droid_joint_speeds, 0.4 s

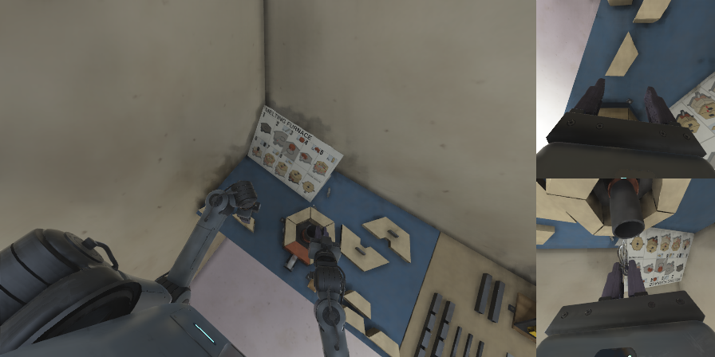R joints -12 17 -37 108 9 -39 9, 433 -46 205, 70 33 -63, -42 91 0, 13. L joints -12 -8 11 109 -46 -98 -37, 344 223 166, 0 0 -100, 94 34 0, 70. Torso joints 682. Base. Camera 209 35 972, 34 24 -91, 58 -81 0

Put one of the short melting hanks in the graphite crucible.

[0.16, -0.12, -0.07, -0.38, -0.02, 0.65, -0.04, 0.93, 0.00, 0.00, 0.00, 0.00, 0.00, 0.00, 0.00, 0.26, 0.000, 0.000, 0.000, 0.000]
